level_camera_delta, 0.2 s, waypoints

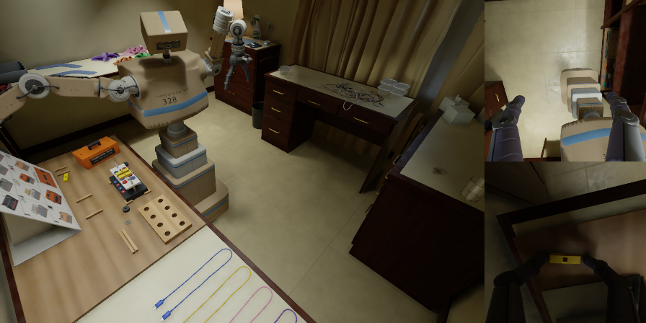R -989 728 751, 0 100 0, 86 0 50, 58, tips 0 -38 146, 0 37 147. L -12 443 1139, 0 100 0, -72 0 -70, 126, tips 0 75 146, 0 -74 147. Base. Camera 1556, 1 64 77, 100 -2 0

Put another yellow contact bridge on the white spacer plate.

R500500500500501500490t500505500i500495500 L500500500500500500500 B500500500
